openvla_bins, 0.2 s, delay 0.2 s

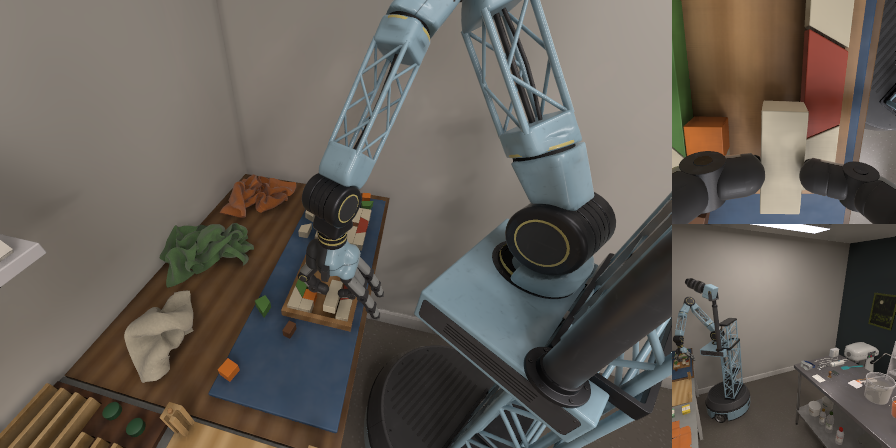R -5 167 743, 1 76 65, 97 16 -20, 21, tips 0 -24 158, 30 106 171, 0 20 161, -30 106 171. Camera 687, 3 -76 -65

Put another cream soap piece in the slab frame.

127 129 130 128 125 126 11 128 128 128 128 128 127 128 128 128 128 129 127
